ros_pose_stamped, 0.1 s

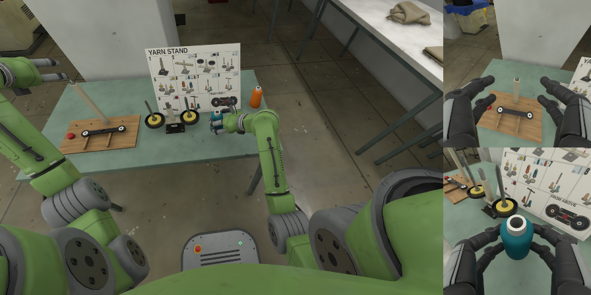R 578 -50 118, 63 52 -57, 64 -77 0, 38, tips 19 -27 145, 18 27 146, -18 29 146, -18 -30 146. L 623 468 348, 83 17 -53, 20 -98 0, 76, tips 19 46 146, 18 -46 146, -18 -46 147, -18 46 147. Base. Camera 102 -8 661, 53 -7 -85, -12 -99 0
right_pose: {position: {x: 0.5775, y: -0.0500, z: 0.1175}, orientation: {x: -0.833, y: -0.303, z: -0.436, w: 0.156}}
right_gripper: {position: 0.0382}
right_thumb: {thumb_x: 0.0190, thumb_y: -0.0268, thumb_z: 0.1454}
right_index: {index_x: 0.0184, index_y: 0.0274, index_z: 0.1460}
right_middle: {middle_x: -0.0184, middle_y: 0.0290, middle_z: 0.1459}
right_ring: {ring_x: -0.0184, ring_y: -0.0299, ring_z: 0.1458}
left_pose: {position: {x: 0.6228, y: 0.4678, z: 0.3481}, orientation: {x: -0.870, y: -0.090, z: -0.482, w: 0.050}}
left_gripper: {position: 0.0762}
left_thumb: {thumb_x: 0.0189, thumb_y: 0.0463, thumb_z: 0.1463}
left_index: {index_x: 0.0184, index_y: -0.0459, index_z: 0.1463}
left_middle: {middle_x: -0.0184, middle_y: -0.0458, middle_z: 0.1466}
left_ring: {ring_x: -0.0184, ring_y: 0.0456, ring_z: 0.1466}
base: {forward: 0.0000, left: 0.0000, turn_left: 0.000}

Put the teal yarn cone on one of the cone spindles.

right_pose: {position: {x: 0.5871, y: -0.0363, z: 0.1709}, orientation: {x: -0.833, y: -0.304, z: -0.435, w: 0.156}}
right_gripper: {position: 0.0235}
right_thumb: {thumb_x: 0.0188, thumb_y: -0.0088, thumb_z: 0.1394}
right_index: {index_x: 0.0184, index_y: -0.0016, index_z: 0.1350}
right_middle: {middle_x: -0.0184, middle_y: -0.0010, middle_z: 0.1349}
right_ring: {ring_x: -0.0184, ring_y: 0.0011, ring_z: 0.1348}
left_pose: {position: {x: 0.6228, y: 0.4680, z: 0.3479}, orientation: {x: -0.870, y: -0.090, z: -0.482, w: 0.050}}
left_gripper: {position: 0.0763}
left_thumb: {thumb_x: 0.0188, thumb_y: 0.0464, thumb_z: 0.1463}
left_index: {index_x: 0.0184, index_y: -0.0462, index_z: 0.1463}
left_middle: {middle_x: -0.0184, middle_y: -0.0461, middle_z: 0.1466}
left_ring: {ring_x: -0.0184, ring_y: 0.0451, ring_z: 0.1466}
